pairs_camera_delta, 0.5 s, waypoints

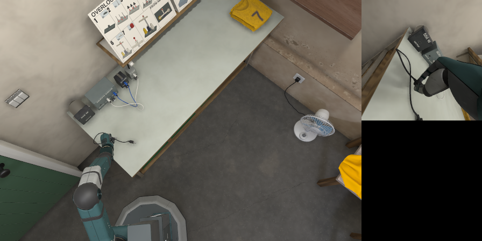R -405 114 1579, 21 4 98, -47 -87 14, 2, tips 15 35 124, 16 60 125, 7 45 63. Base. Camera 1583, -2 -31 -95

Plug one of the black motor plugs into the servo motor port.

position x=-34 y=-34 z=+21 rotation rx=+0.7 ry=+0.3 rz=-4.0 grip=-2 thumb thumb_x=+1 thumb_y=+4 thumb_z=-1 index index_x=+1 index_y=-4 index_z=-1 middle middle_x=+0 middle_y=+0 middle_z=+3 | base forward=+0 left=+0 turn_left=+0.0
